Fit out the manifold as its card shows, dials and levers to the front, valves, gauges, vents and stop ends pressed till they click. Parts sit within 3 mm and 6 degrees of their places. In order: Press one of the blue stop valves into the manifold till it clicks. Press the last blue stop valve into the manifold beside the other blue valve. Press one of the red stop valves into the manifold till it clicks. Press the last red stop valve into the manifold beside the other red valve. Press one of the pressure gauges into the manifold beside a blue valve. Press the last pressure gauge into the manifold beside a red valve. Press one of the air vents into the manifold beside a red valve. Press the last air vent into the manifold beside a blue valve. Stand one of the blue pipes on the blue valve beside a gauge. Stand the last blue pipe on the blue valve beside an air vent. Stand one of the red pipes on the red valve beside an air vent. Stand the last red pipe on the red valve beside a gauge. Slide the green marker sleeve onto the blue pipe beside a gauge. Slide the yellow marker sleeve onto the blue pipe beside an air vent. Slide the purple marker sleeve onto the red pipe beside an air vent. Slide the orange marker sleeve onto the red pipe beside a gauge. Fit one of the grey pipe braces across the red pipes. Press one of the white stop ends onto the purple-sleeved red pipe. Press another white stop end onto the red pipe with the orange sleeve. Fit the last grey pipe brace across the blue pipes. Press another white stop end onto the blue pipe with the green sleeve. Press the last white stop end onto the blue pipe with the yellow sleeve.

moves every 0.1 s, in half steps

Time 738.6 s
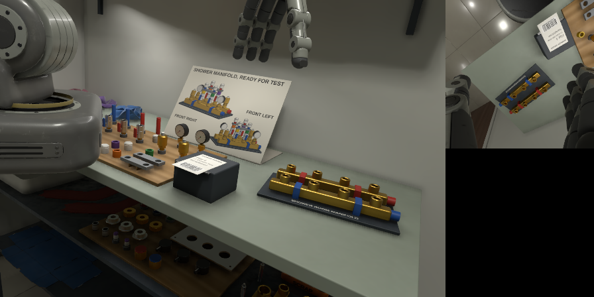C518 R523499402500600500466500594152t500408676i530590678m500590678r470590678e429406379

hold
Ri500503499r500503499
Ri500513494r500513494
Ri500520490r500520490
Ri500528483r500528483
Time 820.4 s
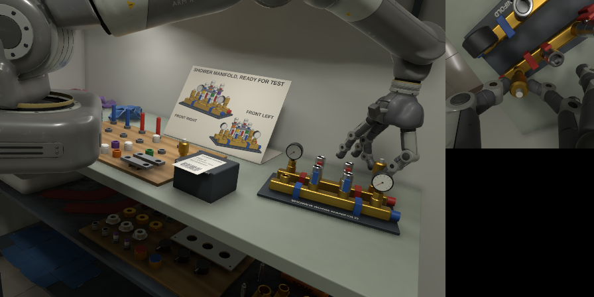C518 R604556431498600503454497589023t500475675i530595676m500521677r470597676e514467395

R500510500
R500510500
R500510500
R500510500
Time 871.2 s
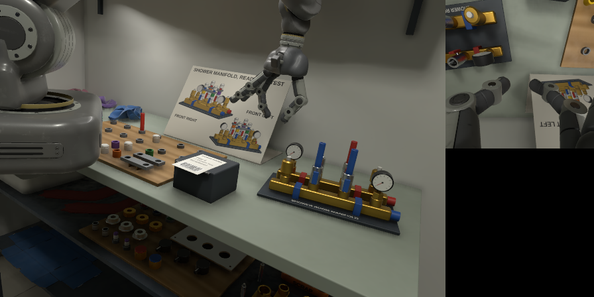C518 R539537467496600503416495554030t500472675i530625657m500526678r470625657e484428396

R408508556
R408510556
R408510556
R406510553
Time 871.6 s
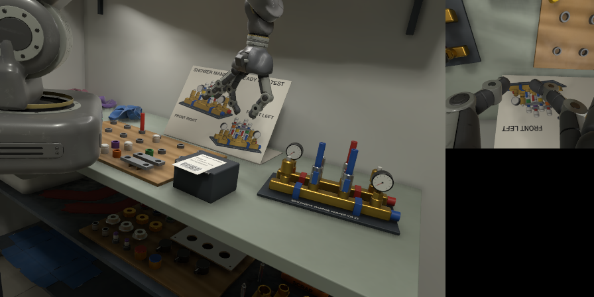C518 R521539478496600503416495554030t500472675i530625657m500526678r470625657e478425401

R408510554
R408508556500502500500
R408510556
R406510555
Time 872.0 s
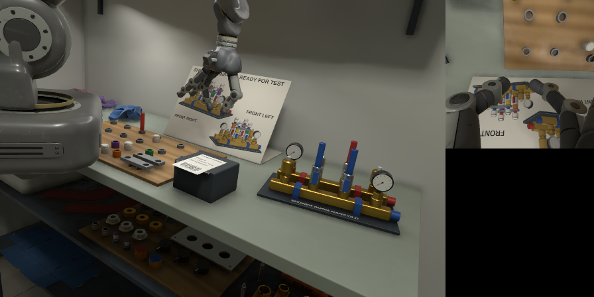C518 R498542492496600503417495555030t500472675i530625657m500526678r470625657e472424408

R408510554
R408510554
R408510556
R408508556
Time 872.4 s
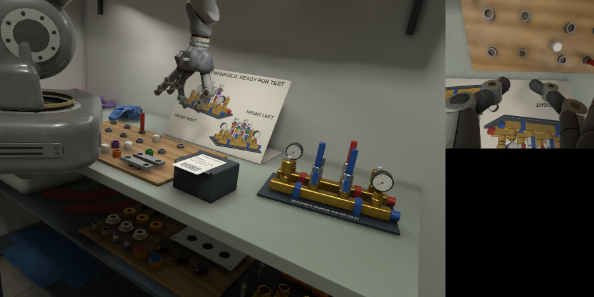C518 R477544505496600503416495555030t500472675i530625657m500526678r470625657e467425417

R408510554
R408510556
R406512555
R406514555
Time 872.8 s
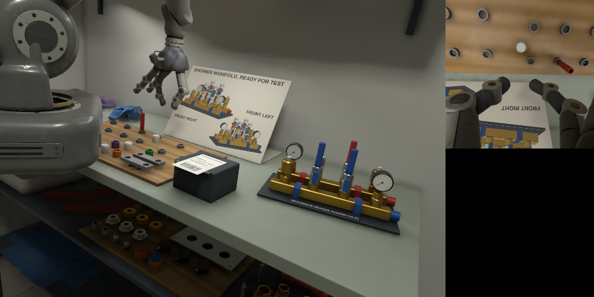C518 R456546517496600502417495555030t500472675i530625657m500526678r470625657e462429427

R408516554500500500500
R412520552
R417524549
R437528536
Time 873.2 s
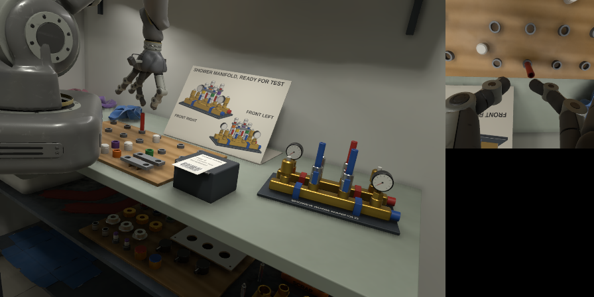C518 R437551529496600502417496555030t500472675i530625657m500526678r470625657e455436440

R462530522
R482518511
hold
hold
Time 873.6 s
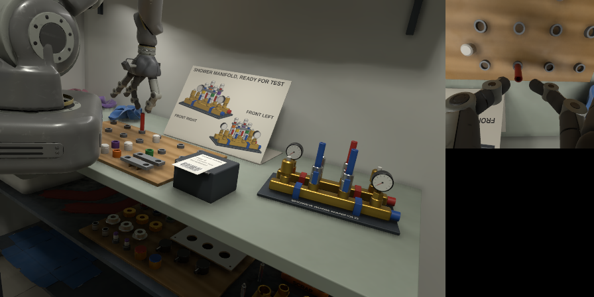C518 R434555531496600502417496555030t500472675i530625657m500526678r470625657e453439444

R502500498
hold
hold
R498516500500498500500
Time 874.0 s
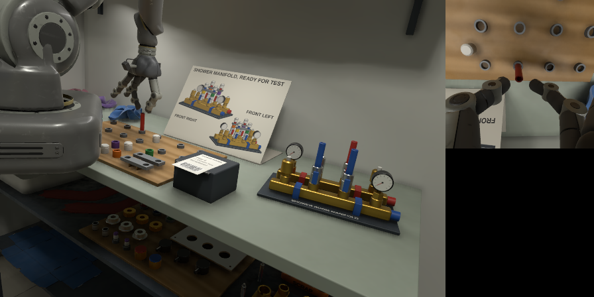C518 R434555531496600502417495555030t500472675i530625657m500526678r470625657e454439444

R498532500
R500540500
R502536498t500503500m500497500
R502524498t500504500m500496500
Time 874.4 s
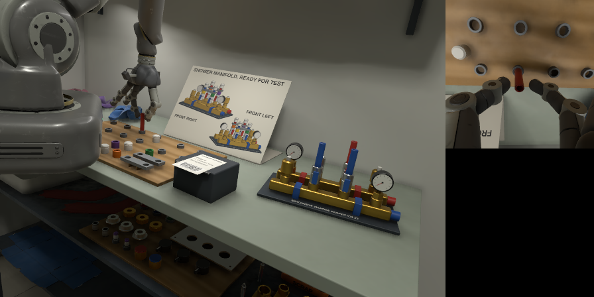C518 R434563531496600502416496554028t500473675i530625657m500525678r470625657e454442447

R500514500m500496500
R500508500t500504500m500496500
Rt500504500m500496500
Rm500496500
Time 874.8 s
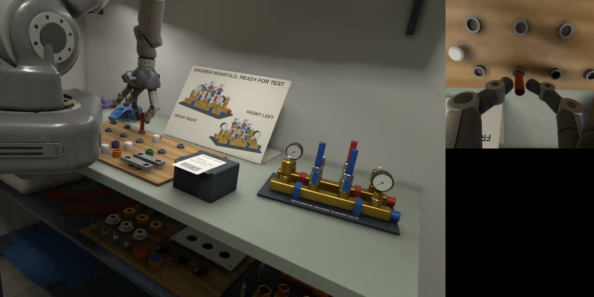C518 R434565531496600502416496554019t500478675i530625657m500520678r470625657e454443447

R500498500t500504500m500496500
R500498500t500504500m500496500
Rm500496500
Rt500504500m500496500
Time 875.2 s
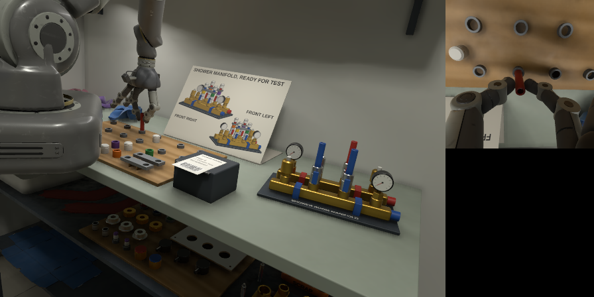C518 R434565531496600502416496554012t500481676i530625657m500516678r470625657e454443447

Rt500501499m500496498r500499501
R500496500t500506497i500496503m500489495r500494505
R500482500t500510496i500492507m500483492r500493506
R505464497t500511496i500492506m500483493r500492506
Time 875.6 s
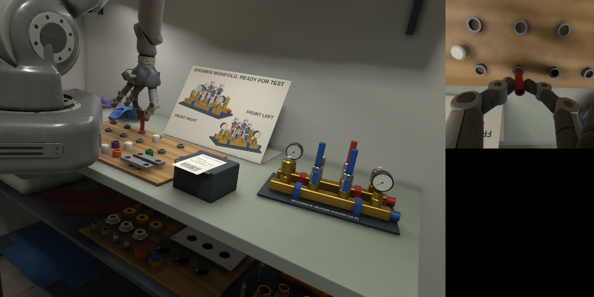C518 R434563531496600502416496554010t500482675i530621660m500515677r470620660e454442447

R525450484t500511496i500492506r500492506
R550446468i500492506r500492506
R570456455i500492505r500492505
R584466447i500492505r500492505
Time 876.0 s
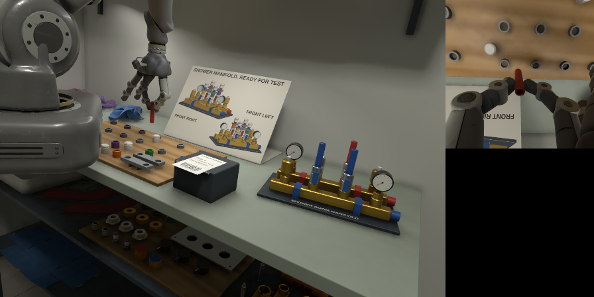C518 R446552523496600503416495554009t500482675i530610669m500515677r470610668e458435437

R590474444i500492505r500492505
R590478444i500492505r500492505
R590480444i500492505r500492505
R590482444i500494503r500491504
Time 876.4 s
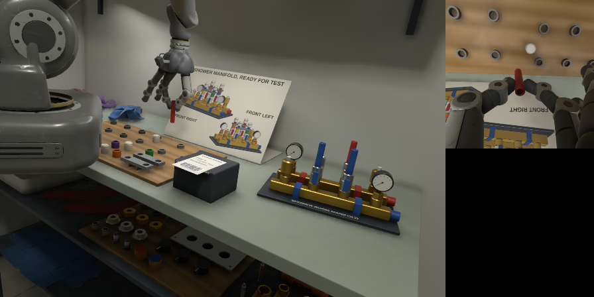C518 R466547511496600503416495554009t500482675i530600674m500515677r470601674e464428425

R590484444
R590484444
R592482444500500502500i500498501r500498501
R593482442
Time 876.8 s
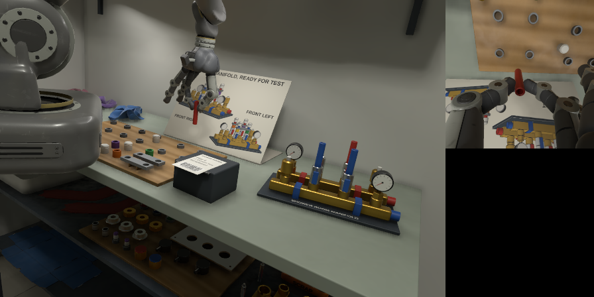C518 R487543498495600503416494554009t500482675i530597675m500515677r470595676e469425414

R593482442
R590484444
R590484444
R590484444
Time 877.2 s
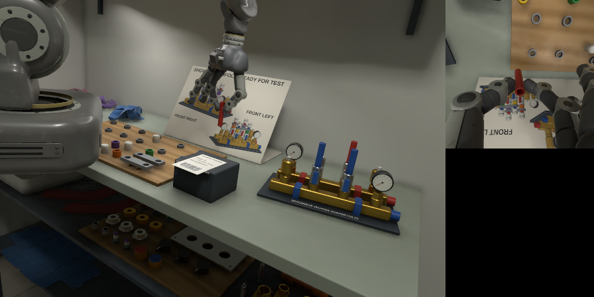C518 R507539485495600503416494554009t500482675i530596676m500515677r470594676e473423405

R590482444
R590482444
R593484442
R592484444
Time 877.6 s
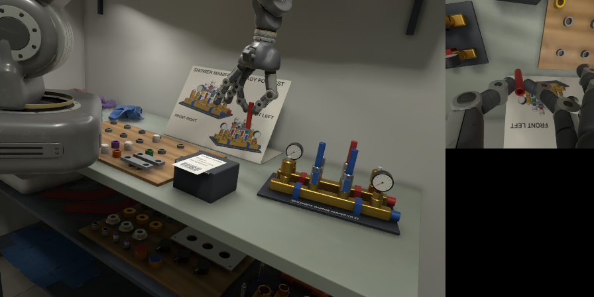C518 R527535472495600503416494554009t500482675i530596676m500515677r470594676e477424399

R590484444
R590484444
R591486442500500500500
R591490442
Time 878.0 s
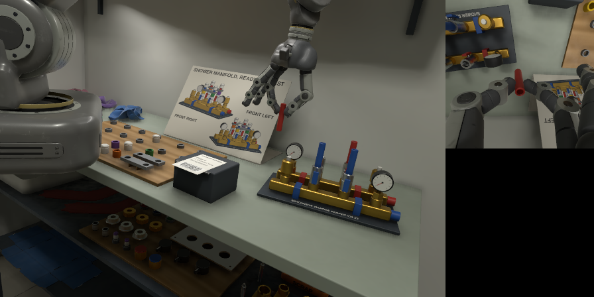C518 R547532460495600503416494554009t500482675i530596676m500515677r470594676e484427394

R592494444
R590500446
R586516447
R577530452
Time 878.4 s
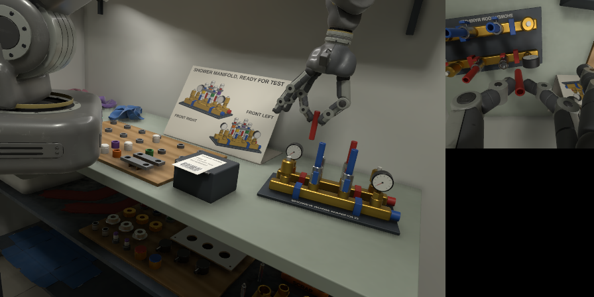C518 R567534448494600503416493554009t500482675i530596676m500515677r470594676e493434391

R550540468
R523542485
R507524497
R500506500
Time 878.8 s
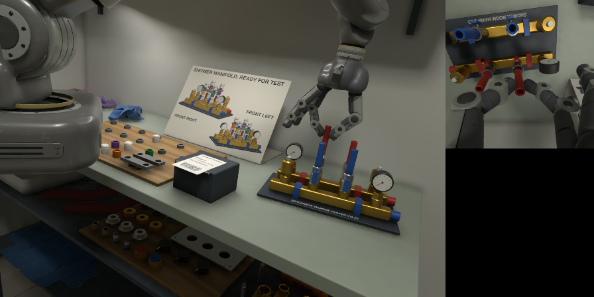C518 R572540444494600503416494554009t500482675i530596676m500514677r470594676e498440390

hold
hold
R500500502
R500504502
R500508502
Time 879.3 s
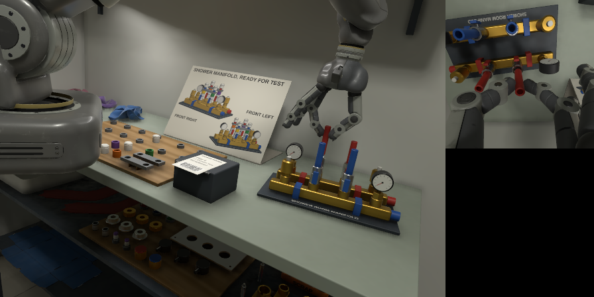C518 R572541445495600503416494554009t500482675i530596676m500514677r470594676e498440390

R500512502
R500510502
R500510500
R498510500
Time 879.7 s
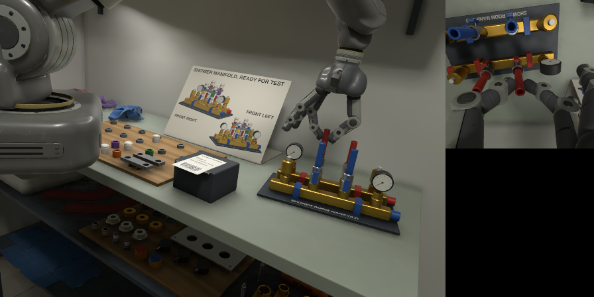C518 R572543445495600503416494554009t500482675i530596676m500514677r470594676e499441390

R500510500
R500508500
R500510500
R500510500
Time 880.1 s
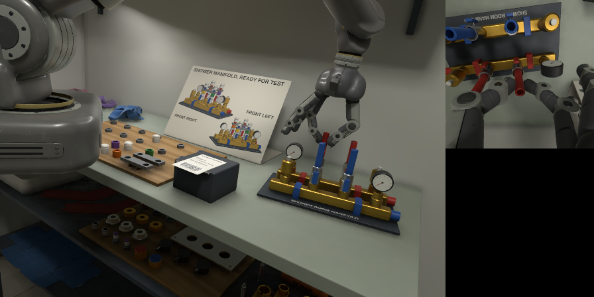C518 R572545445495600503416494554009t500482675i530596676m500515677r470594676e499441390

R500508500
R500508500
hold
R500502500
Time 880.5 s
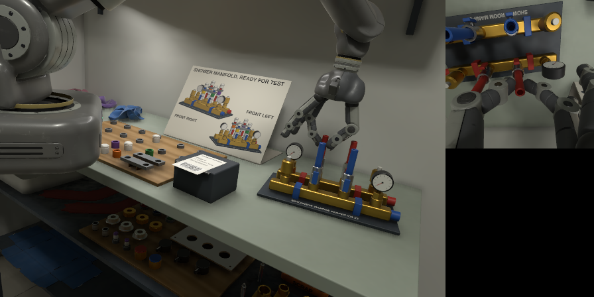C518 R572547445495600503416494554009t500482675i530596676m500515677r470594676e500442390

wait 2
Rt500506498m500491497
Rt500501500m500499500
Rt500499500m500501500
Rt500497500m500502500
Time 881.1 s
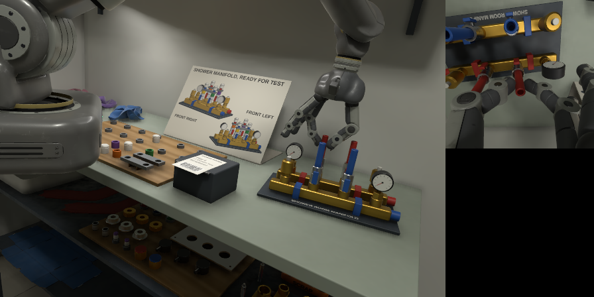C518 R572547445495600503416494554011t500482675i530596676m500516678r470594676e500442390

hold
Rm500501500
hold
Rt500499500i500511494m500502500r500511494
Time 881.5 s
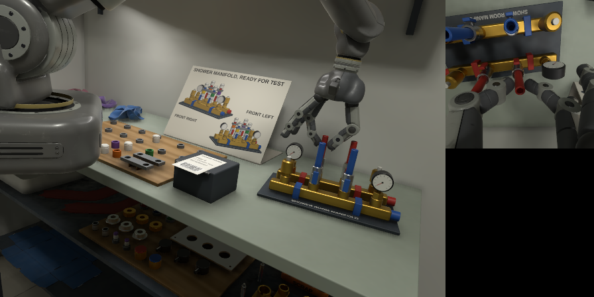C518 R572547445495600503416494554015t500479675i530596676m500517678r470594676e500442390

R500490500t500496500i500517490m500505500r500517491
R498468500i500516490r500517491
R486448502t500492500i500516489m500508500r500516490
R462436508t500491501i500513490m500509501r500514490
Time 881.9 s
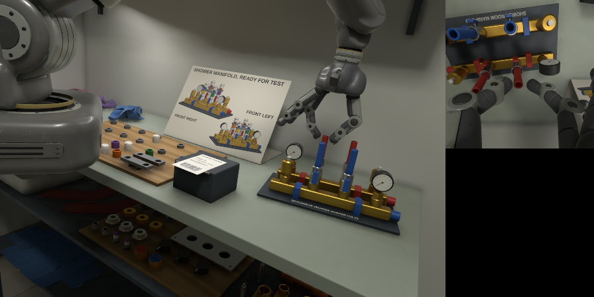C518 R571541445495600503416494554024t500475675i530614665m500522678r470613667e497439390

R439444514i500510492r500511491
R416468519500498500500m500505500r500507494e451450488
R403492521500496500500
R401508520498496500500
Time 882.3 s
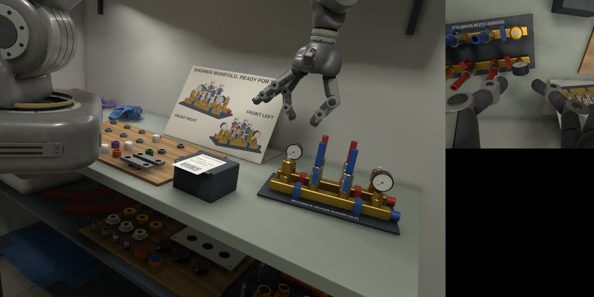C518 R553533449496600504415495553038t500468676i530624658m500530678r470624658e486428388

R401518522498496502500i500501499r500501499
R401524522500494502500
R403526521500494500500
R403528521500496500500
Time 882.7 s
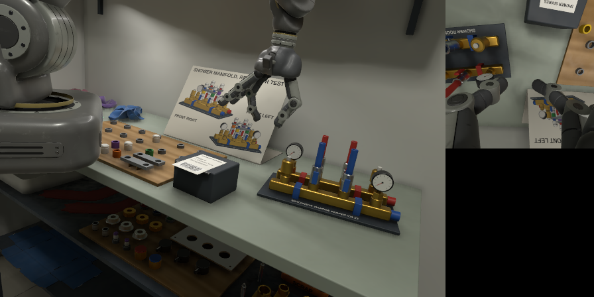C518 R532538454496600502413496549039t500468676i530624657m500530678r470624657e476421389

R403530523500496500500
R403532521500496500500
R403530521500494500500
R403528521500494500500
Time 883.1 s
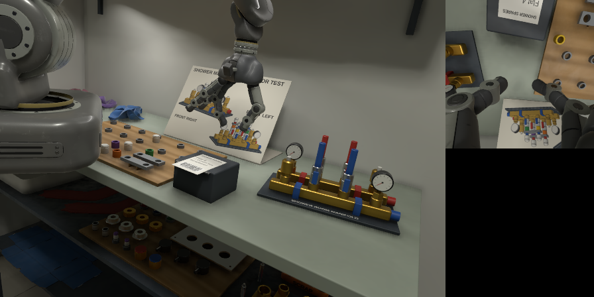C518 R510545459497600502411497546039t500468676i530625657m500530678r470624657e468417391

R405530521500496500500
R405530521500496500500
R403530521500494500500
R403530521
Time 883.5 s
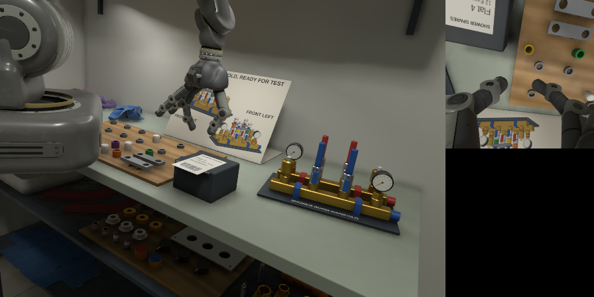C518 R489552464498600502410497543039t500468676i530625657m500530678r470624657e463416396

R403530521500496500500
R405532521500496500500
R405532521500496500500
R410532520500496502500
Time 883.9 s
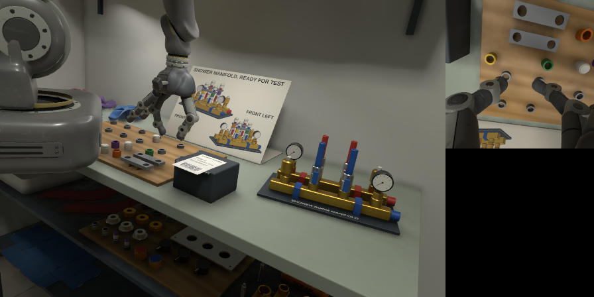C518 R470558468498600501409498541039t500468676i530625657m500530678r470624657e459416403

R424532518500496502500
R443528511
R465520506
R485508504502500500500
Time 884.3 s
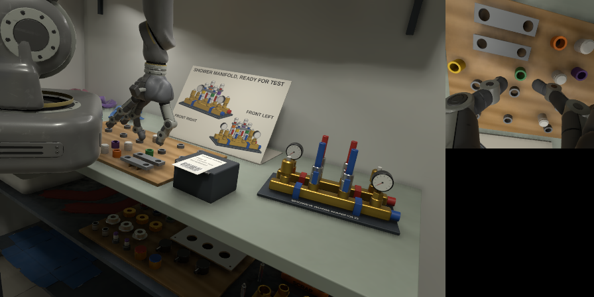C518 R454565471498600500408498539039t500468676i530625657m500530678r470624657e458418410

hold
hold
hold
hold
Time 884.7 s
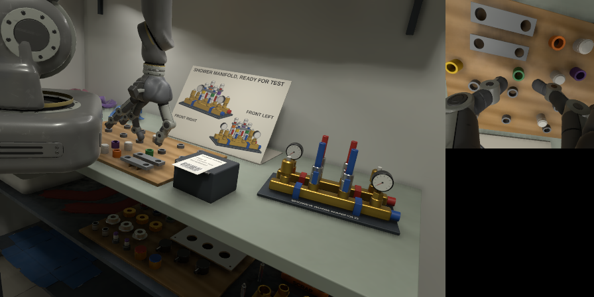C518 R454565471498600501408498539039t500468676i530625657m500530678r470624657e458418410

R502518498
R502534498
R502540500500498500500
R500536500t500505500m500496500
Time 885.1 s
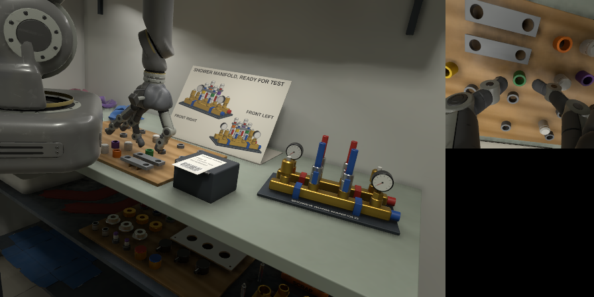C518 R454572471498600501408498539039t500468676i530625657m500530678r470625657e461421415

R498524500m500495500
R500512500t500508500m500492500
R500506500t500504500m500492500
Rt500504499i500498501m500496499r500499501
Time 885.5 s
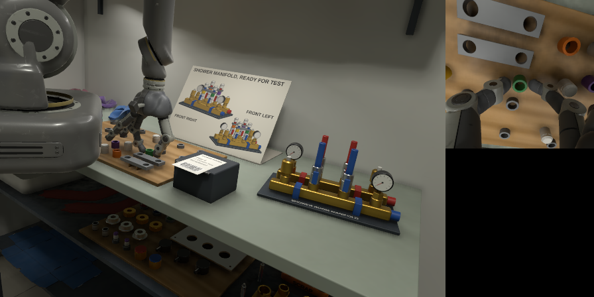C518 R454575471498600501408498539027t500474676i530625657m500525678r470625657e462423418

Rt500508498i500494505m500491497r500493506
R500500500t500512496i500493506m500487495
Ri500492506r500492506
Ri500492506m500488496r500492506
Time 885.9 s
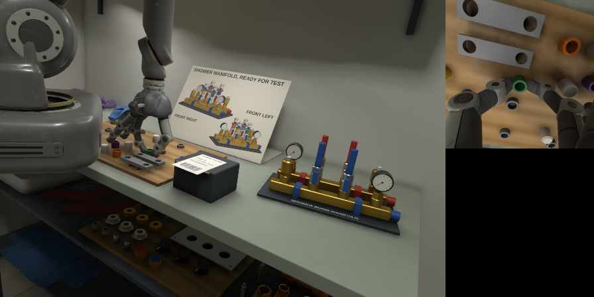C518 R454575471498600501408498539018t500478675i530618663m500520677r470618663e462423418

Rt500508498i500492506r500492506
Ri500492505r500492505
R500496500i500492505r500492505
R502478498i500492505r500492505
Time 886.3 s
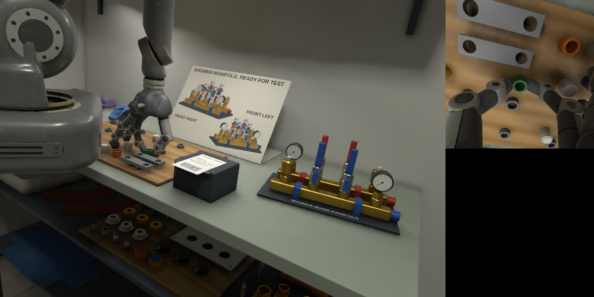C518 R454575471498600501408498539018t500478675i530608669m500520677r470608669e462423417

R511456494i500492505r500492505
R535442483498504500500i500492504r500492505
R559438475498508500500i500493503r500494503
R576444470500512500500
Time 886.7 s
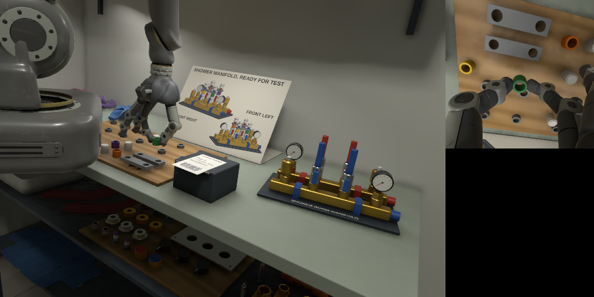C518 R460565469499600501409498541018t500478675i530599674m500520677r470600674e459417406

R585452463500514502500i500496502
R591460462500516502500r500498501
R593466463500518500500
R594470461498520500500
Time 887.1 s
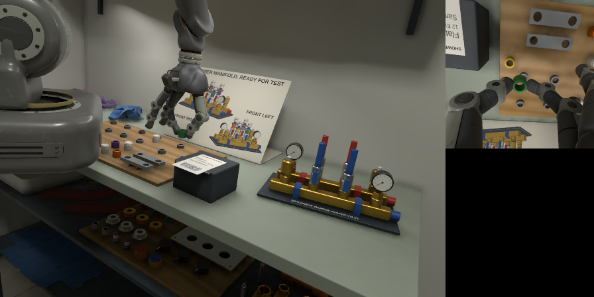C518 R481554460498600502415497552018t500478675i530595676m500520677r470596676e458414395

R594472461498522500500
R594474461500522500500
R596474461500522500500
R596474459500522500500
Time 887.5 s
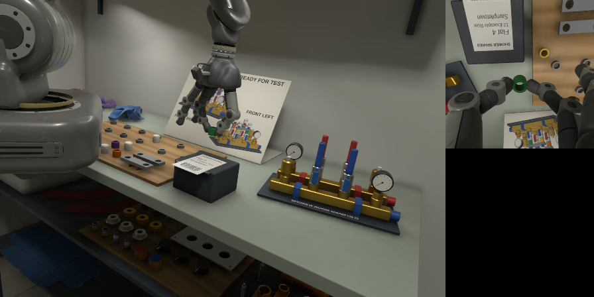C518 R502548451498600502424497565018t500478675i530594676m500520677r470596676e461414389

R594474461500522500500
R594474461500522500500
R594474461500522500500
R594474461498522500500
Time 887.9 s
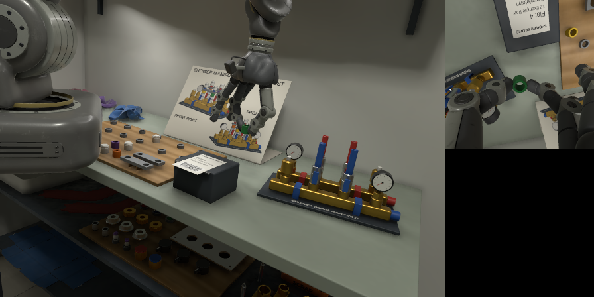C518 R523542442497600503437496577018t500478675i530594676m500520677r470596676e466415386

R594474461498522498500
R594474461500522498500
R594474461500522500500
R596476459500520500500
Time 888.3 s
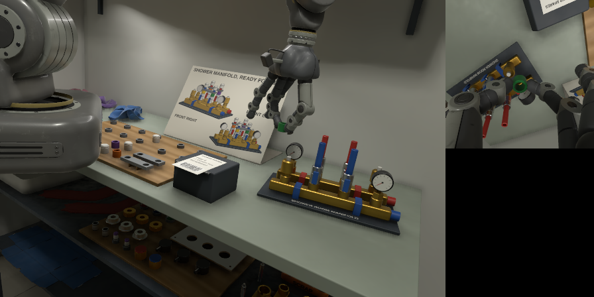C518 R541536435498600503449496586018t500478675i530594676m500520677r470596676e474419383

R596476461500520500500
R594478461500520498500
R594480461500518498500
R592486460500516500500
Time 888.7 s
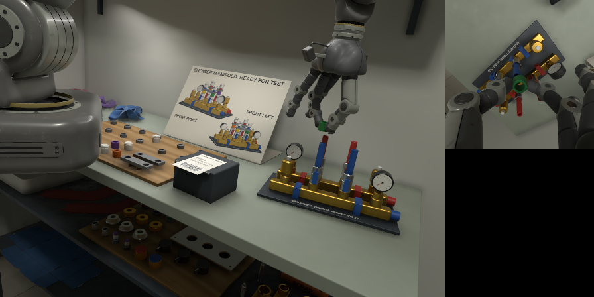C518 R565531425498600504464496593018t500478675i530594677m500520677r470596676e484426382

R585496463500514500500
R563512474500508498500
R537522486
R515516494
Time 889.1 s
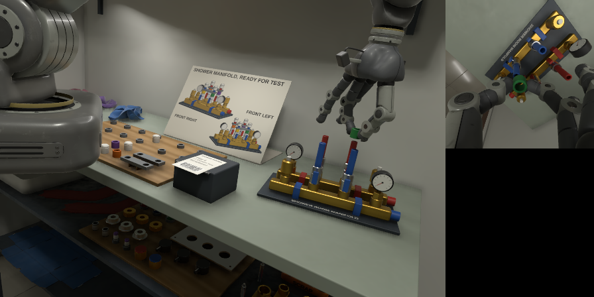C518 R579533419498600504470495595018t500478675i530594677m500520677r470596676e493433381

hold
hold
hold
R500500500
